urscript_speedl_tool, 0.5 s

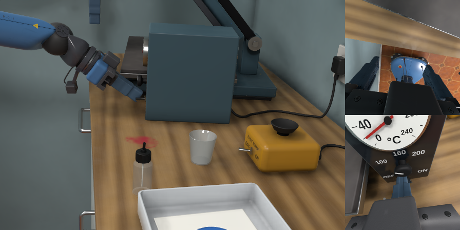R -66 387 1078, 82 57 4, 4 2 -100, 0. L -209 258 1359, 0 100 0, 18 0 -98, 94. Camera 430, 2 37 93, 100 -6 0

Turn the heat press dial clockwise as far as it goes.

speedl(in_tool([0.010, 0.002, -0.057, 0.42, 0.19, 0.34]), a=5) # right
rq_move(141) # right
speedl(in_tool([0.001, 0.003, 0.001, 0.00, 0.00, 0.00]), a=5) # left
rq_move(0) # left
